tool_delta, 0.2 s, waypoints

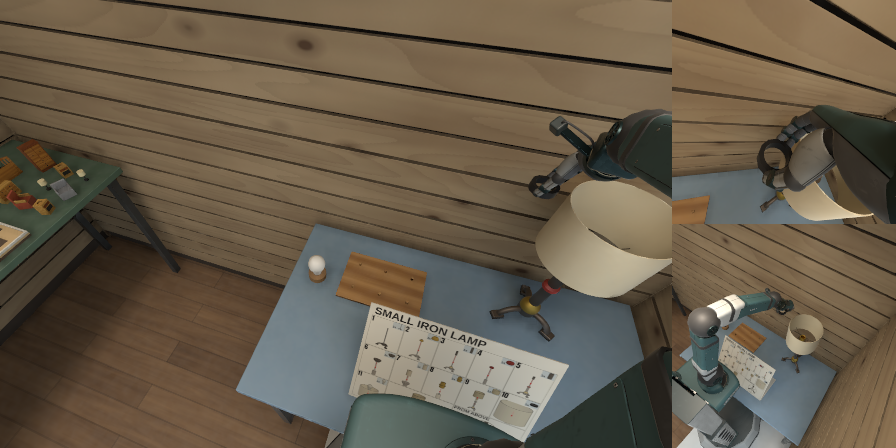R 424 438 460, -22 95 23, 79 4 61, 46, tips 15 14 124, 23 76 126, 6 75 125. Base. Camera 1692, 0 78 63, 100 0 0

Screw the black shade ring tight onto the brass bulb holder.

R402578469492500523486t502516498i499491499m500492498 B500500500
